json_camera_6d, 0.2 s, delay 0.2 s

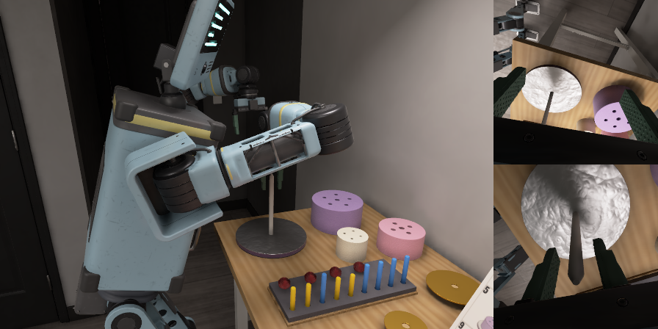R 80 67 1097, 1 94 33, 99 -5 11, 40. L 18 -135 1321, 7 98 18, 93 -13 34, 110. Base. Camera 1478, -1 -95 -33
{"right": {"position": [0.080, 0.067, 1.097], "rotation": [-0.123, -0.323, 0.938, 0.992, -0.053, 0.112], "gripper": 0.040}, "left": {"position": [0.018, -0.135, 1.321], "rotation": [-0.353, -0.143, 0.925, 0.933, -0.132, 0.335], "gripper": 0.110}, "base": [0.000, 0.000, 0.000]}

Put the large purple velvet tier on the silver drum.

{"right": {"position": [0.080, 0.048, 1.091], "rotation": [-0.124, -0.323, 0.938, 0.992, -0.054, 0.113], "gripper": 0.040}, "left": {"position": [0.033, -0.126, 1.320], "rotation": [-0.353, -0.143, 0.925, 0.933, -0.132, 0.335], "gripper": 0.090}, "base": [0.000, 0.000, 0.000]}
